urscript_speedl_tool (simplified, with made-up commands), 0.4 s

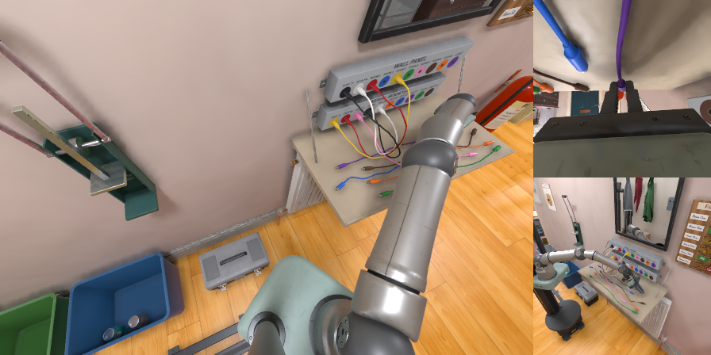R 740 568 616, 61 66 43, -58 1 81, 12. Camera 1476, 0 85 52, 100 0 0

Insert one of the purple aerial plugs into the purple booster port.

speedl(in_tool([-0.031, 0.022, -0.076, -0.19, -0.12, -0.51]), a=5)
rq_move(254)
